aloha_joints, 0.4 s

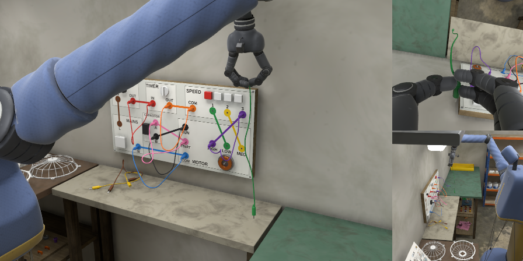R joints 150 53 -133 104 -82 25 35, 730 -465 1299, 22 0 -98, -13 99 -3, 0, tips 0 -13 159, 15 3 161, -15 12 161. Torso joints 700. Base. Camera -398 -933 1526, 83 48 -29, 50 -87 -1
[2.614, 0.927, -2.314, 1.816, -1.426, 0.428, 0.606, 0.00, 0.000, -0.013, 0.159, 0.015, 0.003, 0.161, -0.015, 0.012, 0.161, 0.700, 0.000, 0.000, 0.000]

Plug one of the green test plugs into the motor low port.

[2.614, 0.926, -2.315, 1.815, -1.426, 0.429, 0.602, 0.00, 0.000, 0.011, 0.141, 0.015, -0.016, 0.147, -0.015, -0.010, 0.147, 0.700, 0.000, 0.000, 0.000]
